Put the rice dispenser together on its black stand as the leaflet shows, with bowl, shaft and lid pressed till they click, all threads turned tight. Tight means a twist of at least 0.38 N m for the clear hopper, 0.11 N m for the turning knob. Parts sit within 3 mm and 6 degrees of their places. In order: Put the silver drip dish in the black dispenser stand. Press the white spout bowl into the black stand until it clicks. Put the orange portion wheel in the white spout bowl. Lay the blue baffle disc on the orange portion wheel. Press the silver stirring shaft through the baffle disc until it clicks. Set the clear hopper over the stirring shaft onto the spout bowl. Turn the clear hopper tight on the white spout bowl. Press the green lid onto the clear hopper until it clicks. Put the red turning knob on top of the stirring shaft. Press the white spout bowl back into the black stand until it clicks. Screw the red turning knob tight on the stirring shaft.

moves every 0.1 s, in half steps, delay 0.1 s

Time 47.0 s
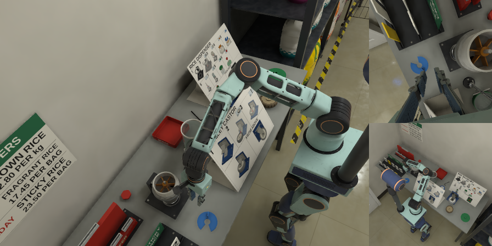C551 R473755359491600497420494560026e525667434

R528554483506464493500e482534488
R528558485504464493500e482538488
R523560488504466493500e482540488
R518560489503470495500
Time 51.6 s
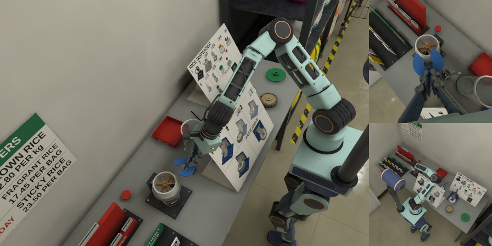C551 R470730389455589493456485589003e557647460

R491466525497508505500
R493482513
hold
hold
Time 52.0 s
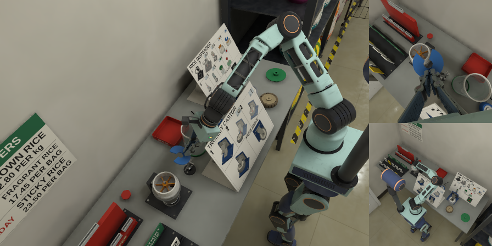C551 R469722395450587494464486592003e562645462

hold
hold
B500502500
B500506500
B501510500
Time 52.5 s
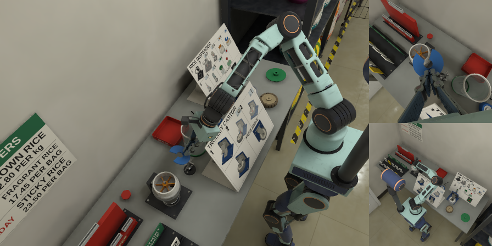C551 R468722395450587494464486592003e562644462

B502514500
B503518500
B504522500
B504525500
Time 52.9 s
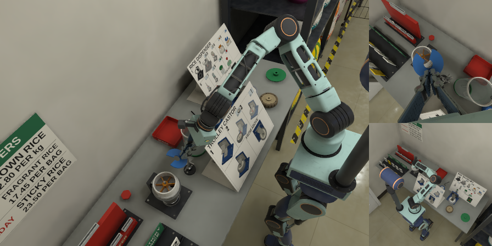C551 R465722390450587494464486592003e558644458

B505528500
B505530500
B505533500
B505535500
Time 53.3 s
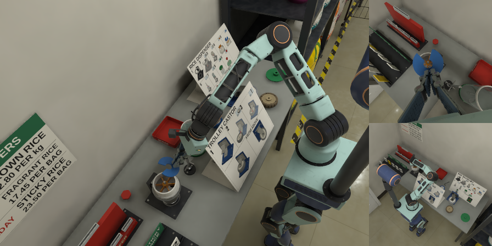C551 R457722381450587494464486592003e550644449

B506536500
B506537500
B506538500
B506538500
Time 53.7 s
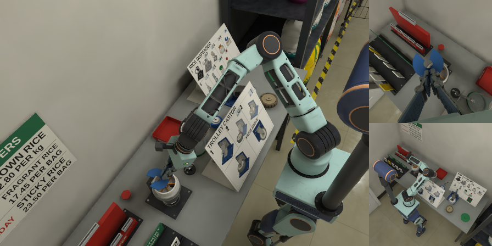C551 R446722369450587494464485592003e540644437

B506538500
B506537500
B506536500
B506534500
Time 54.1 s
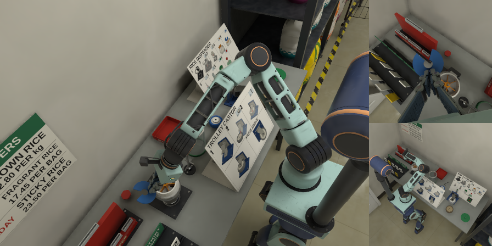C551 R435722356450587494464485592003e529644424

B505533500
B505530500
B505527500
B504524500
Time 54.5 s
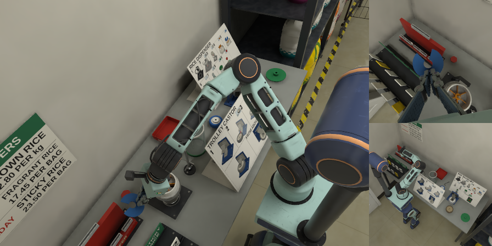C551 R426722345450587494464485592003e519644413

B503521500
B503518500
B502514500
B501509500
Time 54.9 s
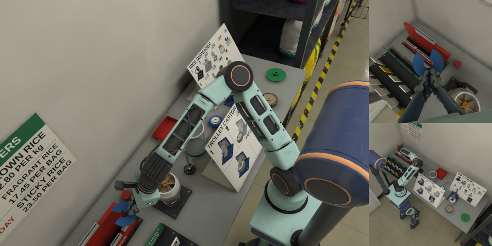C551 R419722338450587494464485592003e513644406

B501505500
hold
hold
hold
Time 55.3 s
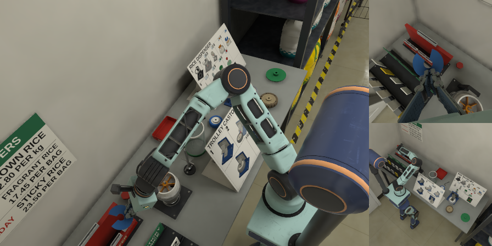C551 R417722336450587494464485592003e511644404

hold
R500500500
hold
hold
R511504515498506498500
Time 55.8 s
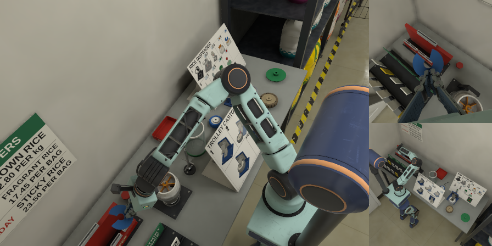C551 R418722336450587494464485592003e511644404

R522510531497512493500
R530514543495518487500
R533516548491526482500e519504516
R533516548492530480500e516504513
